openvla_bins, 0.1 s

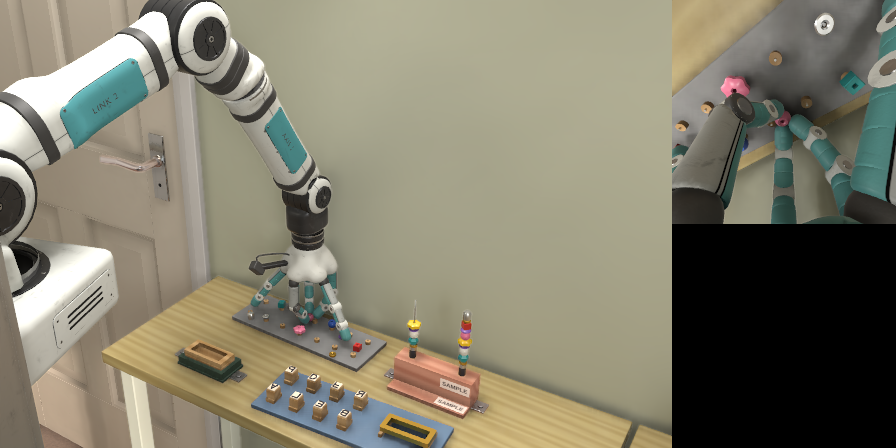R -50 169 1481, 0 90 45, 55 -37 74, 11, tips 0 -14 146, 104 -34 137, 8 10 147, -8 10 146, -104 -34 136. Base. Camera 832, 0 -90 -44

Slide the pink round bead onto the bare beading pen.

128 124 126 128 128 128 0 128 128 128 126 129 129 128 128 128 128 128 128 129 129 129 128 128 128
